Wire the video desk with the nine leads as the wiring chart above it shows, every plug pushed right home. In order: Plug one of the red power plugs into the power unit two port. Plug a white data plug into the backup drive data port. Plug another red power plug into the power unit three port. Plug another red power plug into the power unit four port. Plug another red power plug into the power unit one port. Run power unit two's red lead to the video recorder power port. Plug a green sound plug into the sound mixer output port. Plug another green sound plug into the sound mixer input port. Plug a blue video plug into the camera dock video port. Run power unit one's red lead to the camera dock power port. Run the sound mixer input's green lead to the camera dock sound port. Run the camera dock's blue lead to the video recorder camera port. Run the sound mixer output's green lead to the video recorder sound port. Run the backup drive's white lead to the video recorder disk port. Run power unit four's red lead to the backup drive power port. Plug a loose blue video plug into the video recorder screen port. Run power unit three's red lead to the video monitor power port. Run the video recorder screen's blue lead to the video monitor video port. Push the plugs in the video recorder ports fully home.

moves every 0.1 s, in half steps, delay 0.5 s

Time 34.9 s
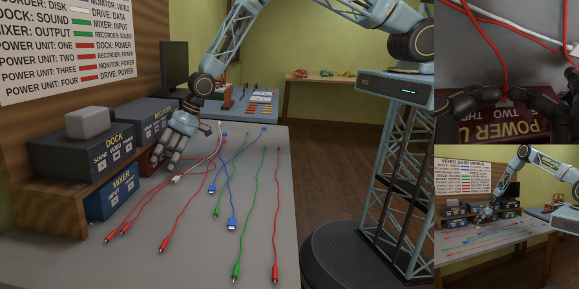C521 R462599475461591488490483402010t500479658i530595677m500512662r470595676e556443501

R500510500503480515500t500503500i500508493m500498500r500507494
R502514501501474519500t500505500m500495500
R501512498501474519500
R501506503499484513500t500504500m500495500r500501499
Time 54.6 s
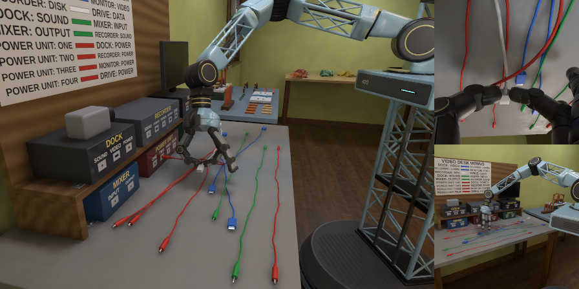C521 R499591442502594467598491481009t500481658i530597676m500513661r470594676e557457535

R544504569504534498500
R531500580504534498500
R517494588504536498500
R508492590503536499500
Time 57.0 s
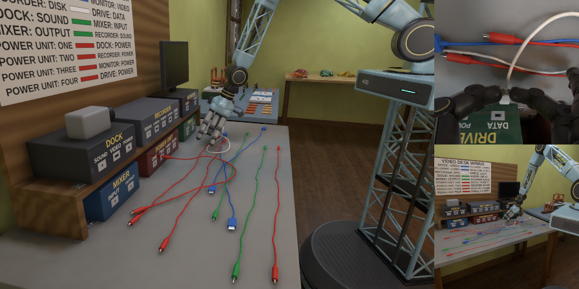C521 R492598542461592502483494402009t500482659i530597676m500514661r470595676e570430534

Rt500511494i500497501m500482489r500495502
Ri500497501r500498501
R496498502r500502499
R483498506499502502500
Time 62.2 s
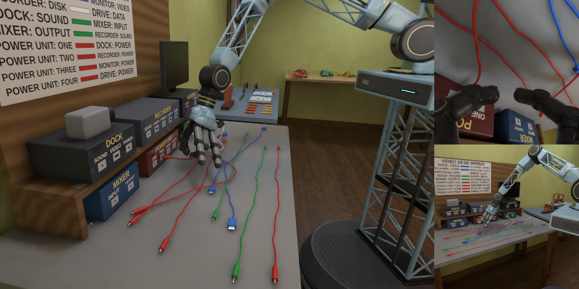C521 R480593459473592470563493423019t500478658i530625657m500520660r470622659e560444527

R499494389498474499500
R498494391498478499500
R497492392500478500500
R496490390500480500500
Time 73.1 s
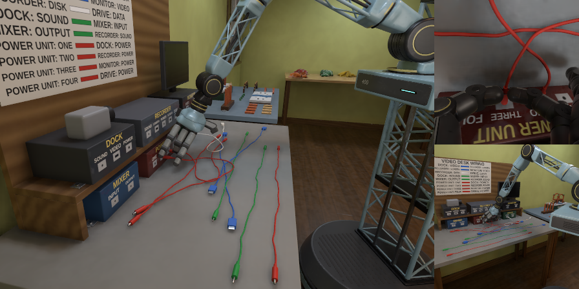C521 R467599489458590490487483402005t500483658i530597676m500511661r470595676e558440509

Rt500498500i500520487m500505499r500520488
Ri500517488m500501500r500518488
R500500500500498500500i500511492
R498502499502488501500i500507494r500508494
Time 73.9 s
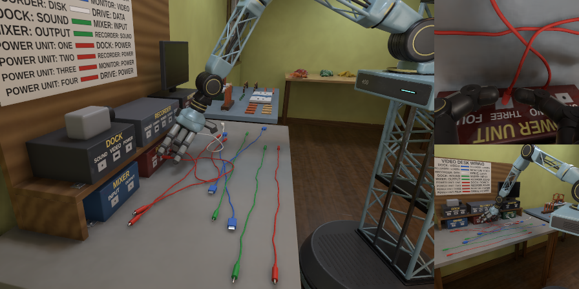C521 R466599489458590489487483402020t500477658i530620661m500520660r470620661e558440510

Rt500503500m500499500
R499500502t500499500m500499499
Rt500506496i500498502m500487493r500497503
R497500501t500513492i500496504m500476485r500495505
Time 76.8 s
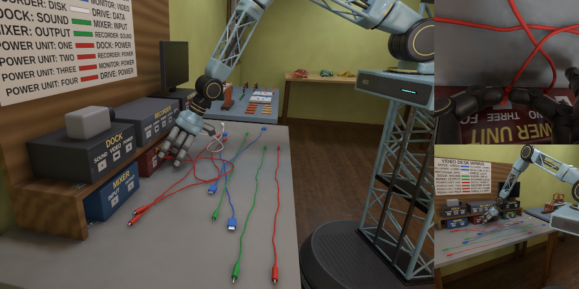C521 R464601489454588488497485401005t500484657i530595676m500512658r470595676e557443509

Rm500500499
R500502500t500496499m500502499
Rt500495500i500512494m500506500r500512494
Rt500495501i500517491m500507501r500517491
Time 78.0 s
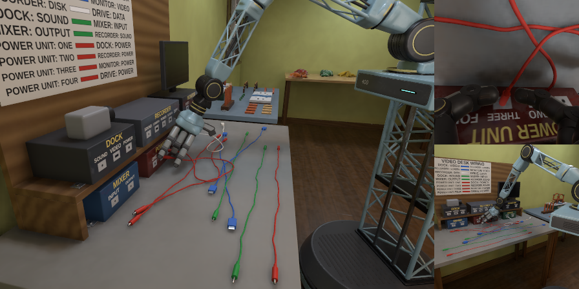C521 R464600489454588488497485401020t500477657i530616663m500520659r470618663e557442510

R491508387501482498500
R494512386501484498500
R500510387501486498500
R508512385501486498500
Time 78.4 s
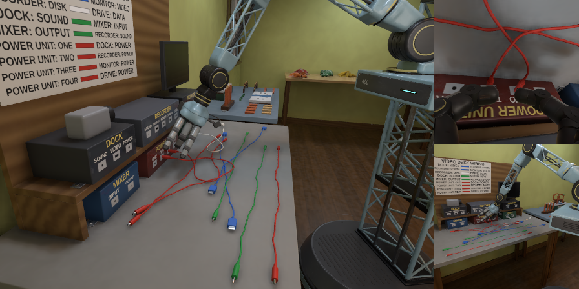C521 R469590481455588485503485401021t500477658i530624657m500521660r470625657e562434508

R514508386500486500500
R518502388500486500500
R513498388500486500500
R505496386501484498500
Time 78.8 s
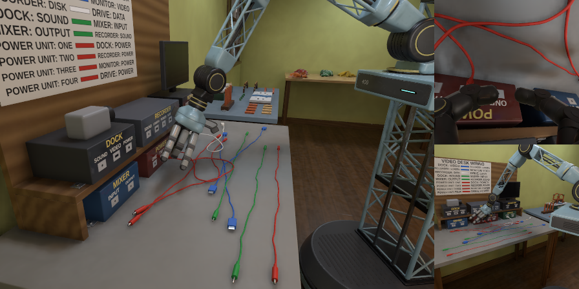C521 R467591458458589481515486402022t500476658i530624657m500521660r470625657e560436499

R491490387503482499500
R477484390503480499500
R465484392500476500500
R452488399500476500500
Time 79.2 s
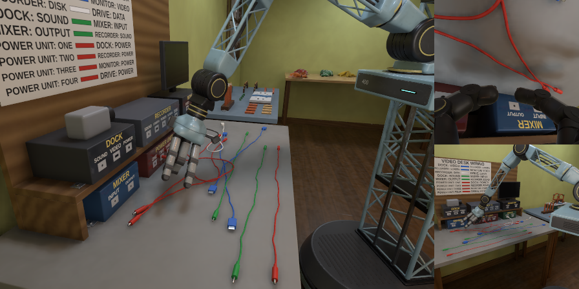C521 R470593434461589477525486404022t500476658i530624657m500521660r470625657e559439485

R443498406501474498500
R443512410501474498500
R458536441500480500500
R477550468499488502500
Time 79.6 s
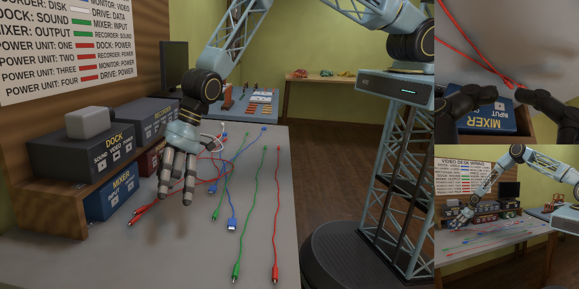C521 R466590407466590473540488409022t500476658i530625657m500521660r470625657e556448477

R492536491
hold
hold
hold
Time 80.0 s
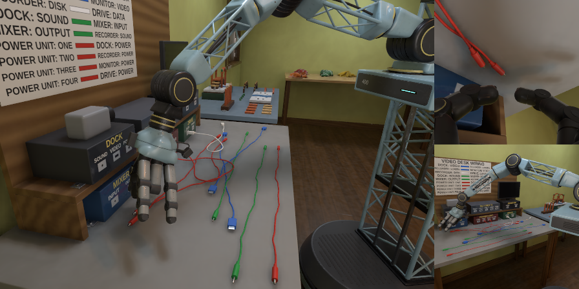C521 R455593389473591469555489418022t500476658i530625657m500521660r470625657e550469474

R494520503500498500500
R488536505500496500500
R498536503500492500500
R513520498499486502500
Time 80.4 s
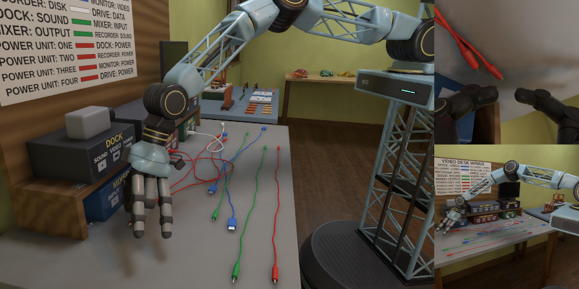C521 R454598387473591468557489419022t500476658i530625657m500521660r470625657e549475473

R532506497499476502500
R543504497500468500500
R547500495500462500500
R550498494500462500500
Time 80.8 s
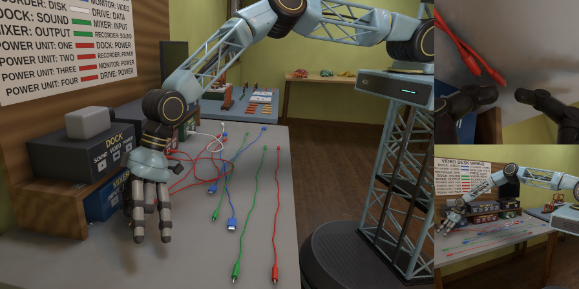C521 R453603388474591468560489421022t500476658i530625657m500521660r470625657e548480473

R549498496500462500500
R545494498498464499500
R526474508499476497500
R507454516
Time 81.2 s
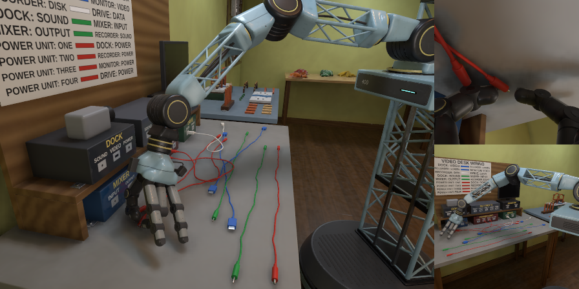C521 R461604387481591463576489435022t500476658i530625657m500521660r470625657e547481480

R499460513
hold
hold
hold
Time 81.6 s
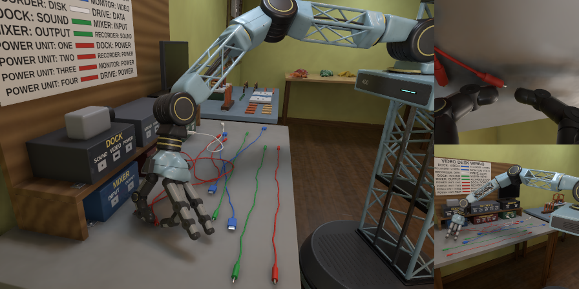C521 R470602387490591459589489455022t500476658i530625657m500521660r470625657e546481487

R498480503500504500500
R495466509500512500500t500501500
R499484522499522502500
R508514534500532500500
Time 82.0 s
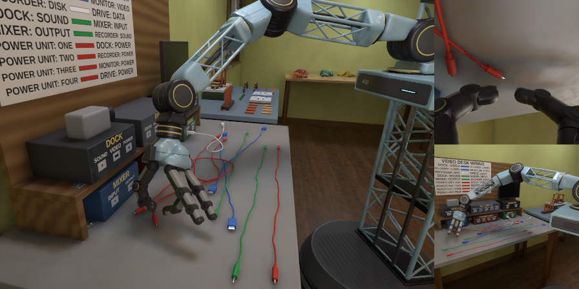C521 R470597388491591459589489456022t500476658i530625657m500521660r470625657e546478489

R506520542500538500500
R496504544500538500500
R460488546500538500500
R426486545500536500500
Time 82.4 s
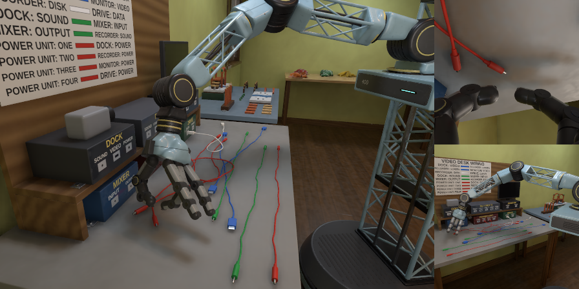C521 R470593391487591460585489448021t500477658i530625657m500521660r470625657e547472490

R431508532500528500500m500499500
R458530517502518501500
R483528506502508501500
hold
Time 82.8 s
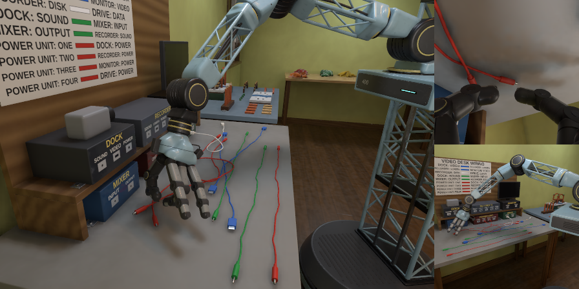C521 R467595400477591465567489427021t500477658i530625657m500521660r470625657e549462488

hold
hold
hold
hold
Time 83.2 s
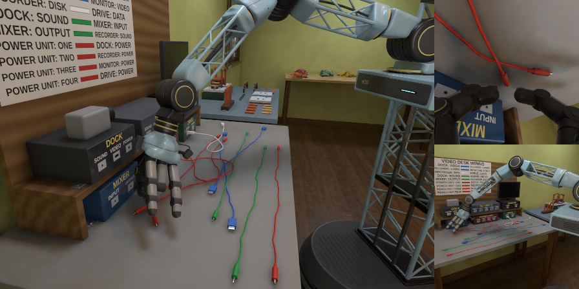C521 R456599405472591469556489418020t500477658i530625657m500521660r470625657e549467485

R500518500500504500500
R501536498500508500500
R501542498
R500532500
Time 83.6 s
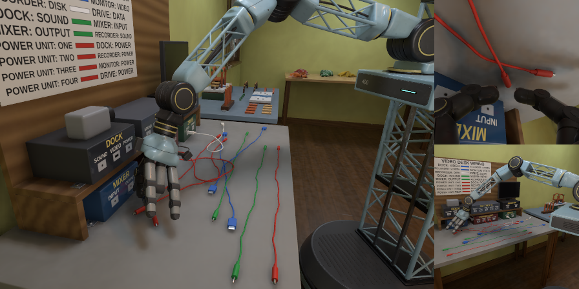C521 R456599405472591469556489418020t500477658i530625657m500521660r470625657e549467484

R499520502500502500500
R501514498t500501501m500498500
R503514499500500500500t500503501m500495500
R503514499
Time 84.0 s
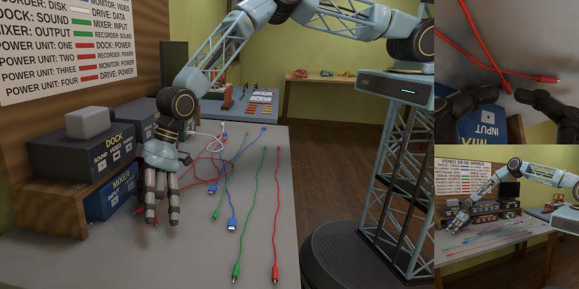C521 R456604404471591470553489416020t500477658i530625657m500520660r470625657e548470482

R504514498m500495500
Rt500501502m500495500
Rt500501502m500495500
Rt500502502m500495500
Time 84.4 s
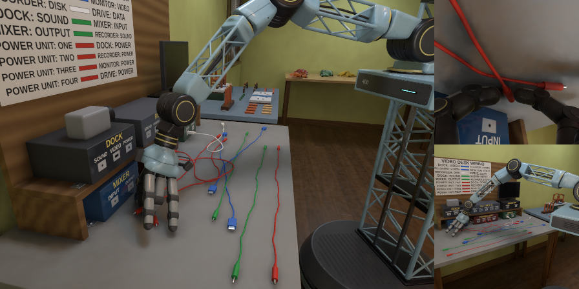C521 R456606405470591470552490415015t500480656i530625657m500519660r470625657e548471481

Rt500500501i500499501m500495497
Rt500507497i500496504m500484490r500497503
Rt500514492i500493506m500475481r500493506
Rt500516492i500492506m500473480r500491508
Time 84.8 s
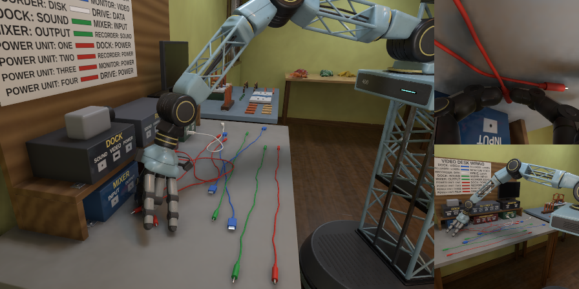C521 R456606406470591471552490415008t500482656i530625657m500513660r470625657e548471481

Rt500517491i500492506m500471479r500492506
Ri500492506r500492506
Rt500517491i500492506r500494504
Rr500498501
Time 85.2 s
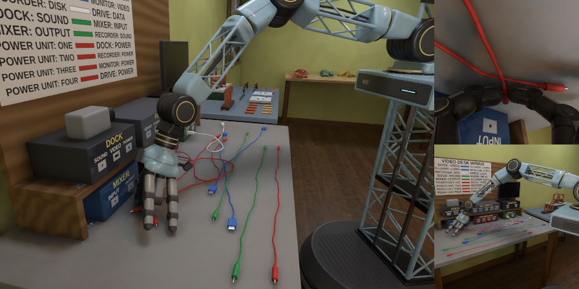C521 R456606405470591471552490415005t500483655i530621660m500511660r470622660e548471481

Ri500492505
hold
Ri500492505r500504497
hold
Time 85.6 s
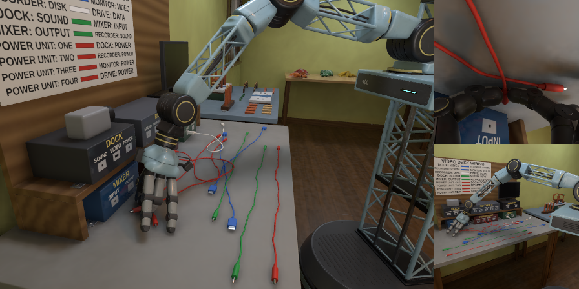C521 R456606405470591470552489415005t500483656i530617664m500511660r470608670e548471481

R503506499
R503498499i500492505m500471478
R503486499
R503472499t500517490i500492505m500471477
R505458499i500492505
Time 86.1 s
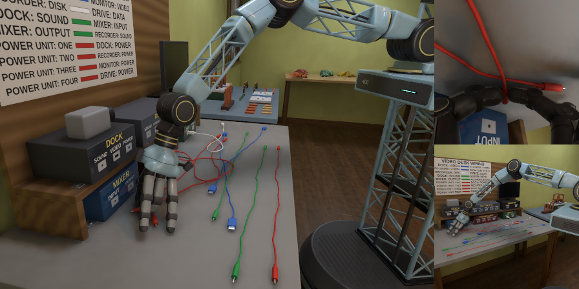C521 R456606405471591470552489415005t500483656i530615665m500511660r470603673e548472482

R511452497t500514492i500492504m500475481r500505497
R508466498t500511494i500492504m500480486r500503498
R503486499t500508496i500491504m500485490
Rt500507496i500494503m500486491r500503498
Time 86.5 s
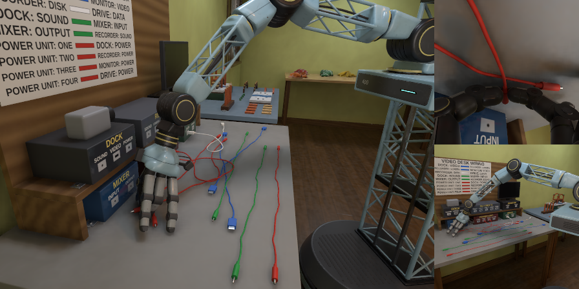C521 R457604405471591470552488415005t500483656i530609668m500511661r470602674e548469482

Ri500496503r500505497
hold
R504498500
R521496496
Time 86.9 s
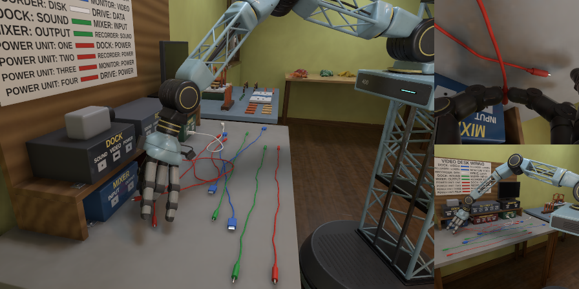C521 R458596404470591470552489415004t500483657i530599673m500511661r470603674e550463482

R537488491500496500500
R548470488502484501500
R546458492506472501500
R531456495506466501500t500509495i500501499m500484490r500501499
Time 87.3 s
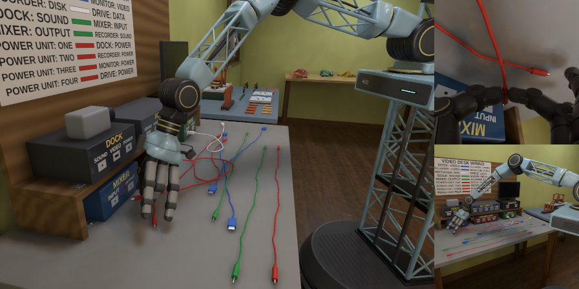C521 R458597404470591470552489415004t500483657i530594677m500511661r470605672e550462482

R525474493506464501500t500511493m500481487
R539512488506464501500t500513492m500478484
R558538480506462501500t500515491m500476482
R559534478505462503500t500517490m500473480
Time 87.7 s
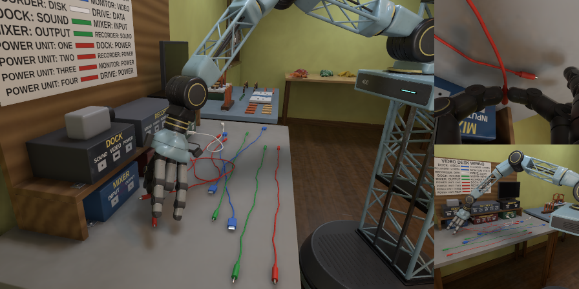C521 R466592402472591469558490419004t500483657i530594677m500511661r470607671e552455484

R552518481505464503500t500518489m500471478
R545510486505464503500
R537516484503466502500t500517488
R521534491502476501500
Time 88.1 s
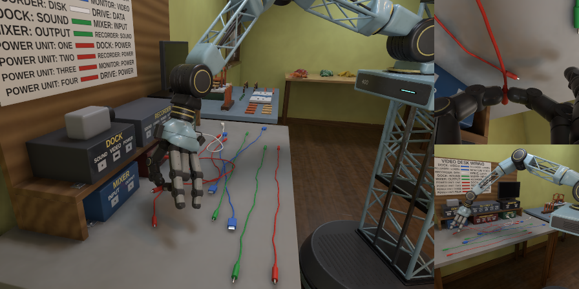C521 R474590400479592467577495437004t500483657i530595676m500511661r470603673e551456489

R512542495502486501500
R504528500
R503524502501498503500
hold
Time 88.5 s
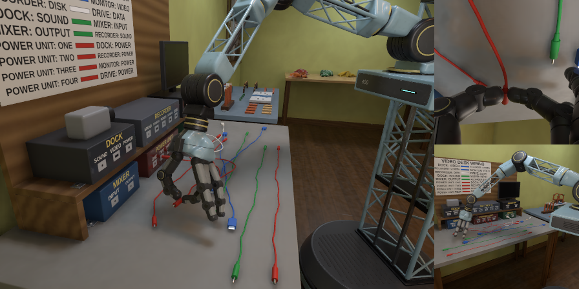C521 R485595396486593466592499460004t500484657i530595676m500511661r470603674e550459491

hold
hold
R504530500
R504544500t500513492i500496502m500477484r500504498
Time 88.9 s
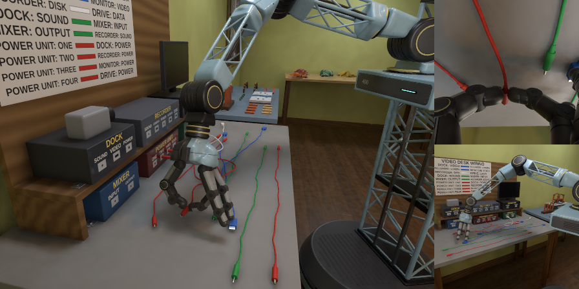C521 R487599395491593465595497469004t500484657i530600673m500511661r470603674e548465493

R504544500t500505497i500498501m500491495r500502499
Rt500499500i500497502m500500501r500499500
R504532500i500496503m500501500r500498501
Rt500499500i500495503
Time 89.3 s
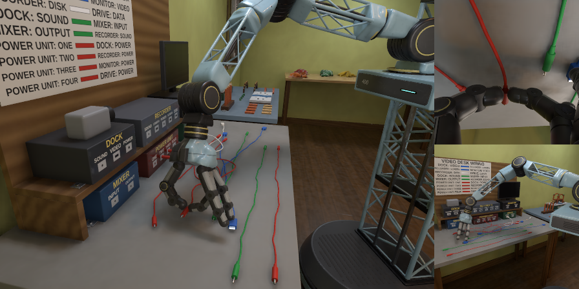C521 R487599395493593465595496468004t500484657i530600673m500511661r470603674e548466494

Rt500498500m500502500r500497502
Rt500496500i500496502m500504500r500501500
Rt500494500i500503499m500508499r500509494
Rt500494500i500509495m500508499r500515490
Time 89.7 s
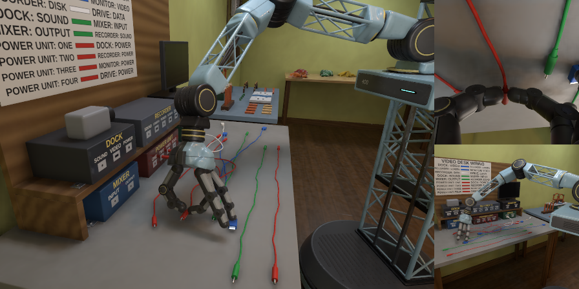C521 R486601395496593464595492469004t500483657i530606670m500511661r470604673e547470495

Rt500497500i500509494m500505499r500511492
Rt500500501i500512491r500515488
Ri500510492
Ri500507494
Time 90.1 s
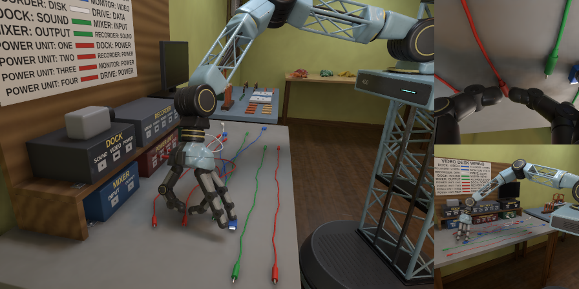C521 R486601395496593464595492469011t500480657i530607669m500514661r470603673e547471495

Ri500503497r500508493
Ri500501499r500508493
hold
Ri500498502r500503497
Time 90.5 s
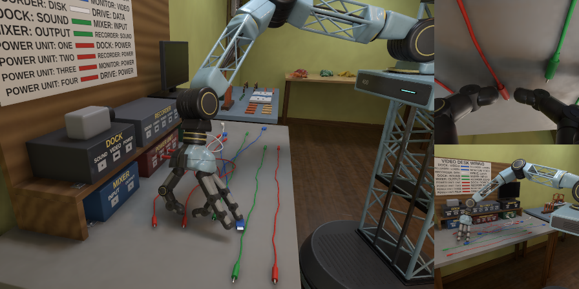C521 R487604395494593464595495469020t500477658i530625656m500520660r470614666e547470493

Ri500496504r500505496
Ri500495505
Ri500494506r500503497
R500504500i500493507r500504496
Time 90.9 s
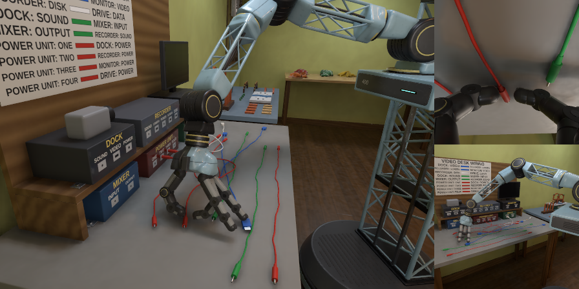C521 R487604395491593465595497469020t500477658i530632649m500520660r470620662e548468492

R500492500i500492508r500504496
R500478500i500491509r500503497
R498470499i500490509r500503497
R500474500i500492507
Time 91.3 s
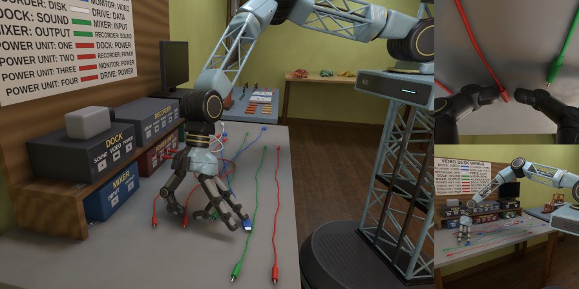C521 R487604395491593465595498469020t500477658i530632649m500520660r470621660e548468492

R500484500i500500501r500503497
Ri500503497
Rr500503497
Ri500502498r500507494
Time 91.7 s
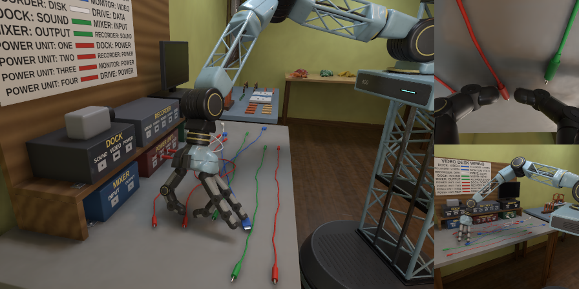C521 R487601395490593465595499469020t500477658i530625656m500520660r470620661e549464492

R499496502
R497484501504498498500r500508493
R491474500509496496500r500503497
R475480495514492492500
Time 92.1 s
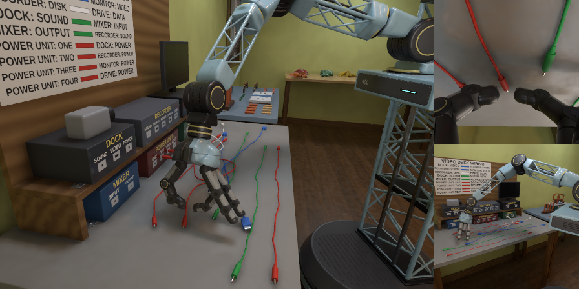C521 R487599395489593465595500469020t500477658i530622659m500520660r470618663e549462492

R459492491516488488500
R440496496509484489500
R428492498496480491500
R426494504483482493500
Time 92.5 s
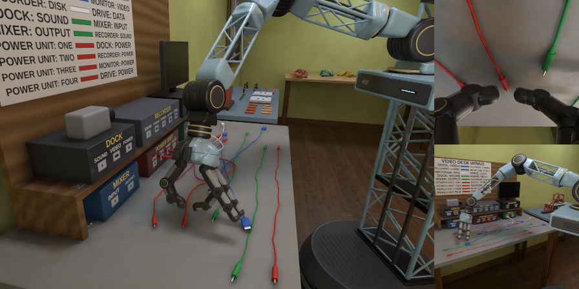C521 R487597395490594467595500470020t500477658i530623659m500520660r470625657e549462491

R436506503475486495500
R459524500478492499500
R482534499486498501500
R495526497493500500500
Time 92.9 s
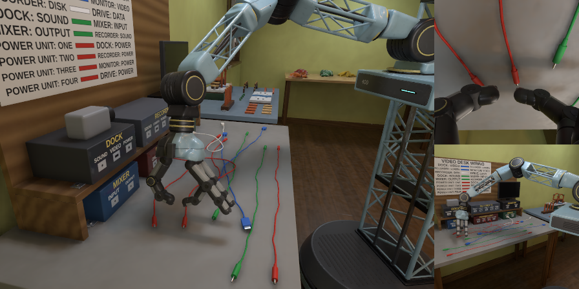C521 R477594394500596473598495480020t500477658i530623659m500520660r470625657e547475487

hold
hold
R502500501
R500504500
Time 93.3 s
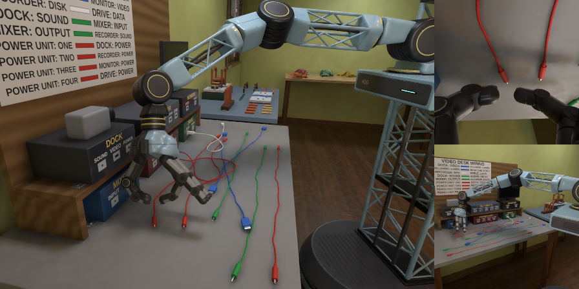C521 R466596394507592460599489490020t500477658i530623659m500520660r470625657e545491489

R500518500
R502534497
R502540497
R501532498
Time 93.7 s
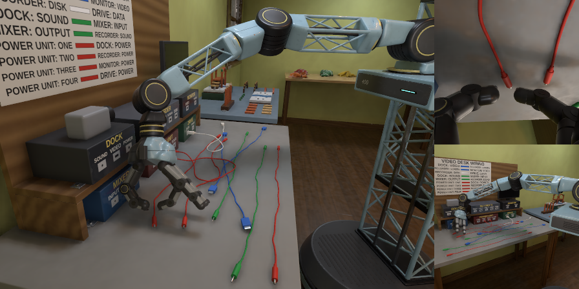C521 R466598394506591458599489490020t500477658i530623659m500520660r470625657e545492490

R500520500
R502514501t500501500i500502498m500498500
R502514501500500500500t500504501m500495500
R504514500
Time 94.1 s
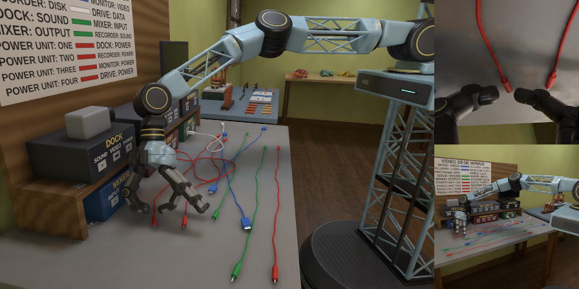C521 R466603394507591458599488490020t500477658i530623659m500520660r470625657e545496488

Rm500495500
Rt500502502m500495500
Rm500495500
Rt500502502m500495500
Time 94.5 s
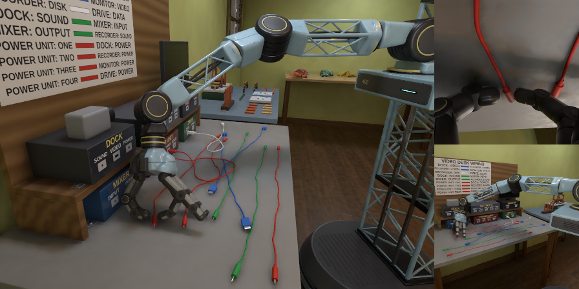C521 R465606393505591458599490490017t500479656i530623659m500519660r470625657e545497488

Rt500501500i500502498m500495497r500499501
Rt500507496i500499501m500484489r500494505
Rt500514492i500496503m500475481r500493506
Rt500516491i500493506m500472479r500492506
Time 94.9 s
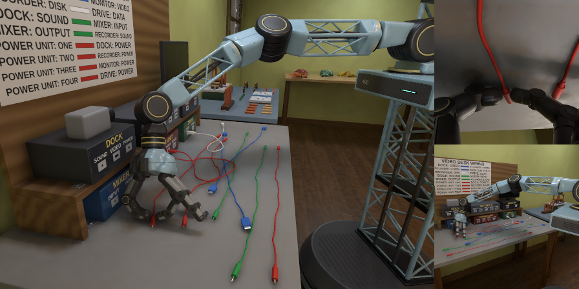C521 R465606394505591458599490490008t500482656i530622659m500514660r470625657e545497488

Rt500517491i500491507m500471479r500492506
Rr500492506
Ri500492506r500492505
Ri500492506r500492505
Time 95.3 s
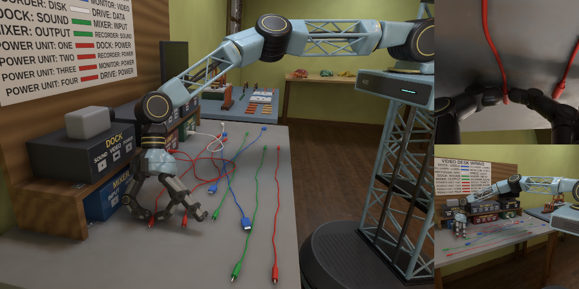C521 R465606394505591458599490490006t500483656i530621660m500512660r470623658e545497488

Rr500492505
Ri500492506r500492505
Rr500492505
R503512499i500492506r500493504
